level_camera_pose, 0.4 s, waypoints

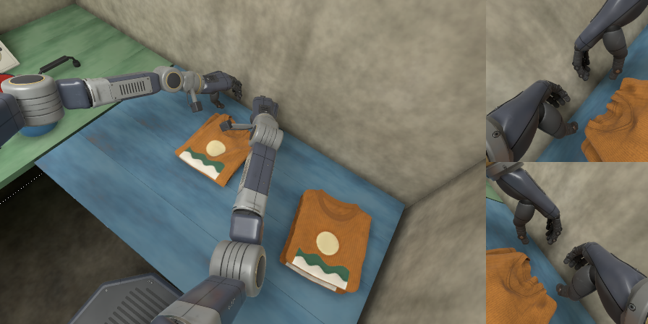R 113 666 593, 4 91 42, 8 -42 90, 46, tips 15 17 124, 21 77 125, 4 78 126, -13 78 122, -27 80 109. L 26 670 661, 37 91 21, -81 42 -41, 46, tips 15 -16 124, 21 -77 125, 4 -78 125, -13 -78 122, -28 -80 109. Base. Camera 1531, 9 84 53, 99 -11 0
R528666398504591542508458590046t500500500i500500500m500500500r500500500l500500500 L507668415537591521419542459046t500500500i500500500m500500500r500500500l500500500 B500500500

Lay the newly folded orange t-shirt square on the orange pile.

R514662369503597525548477584046 L487662391523597502409523466046
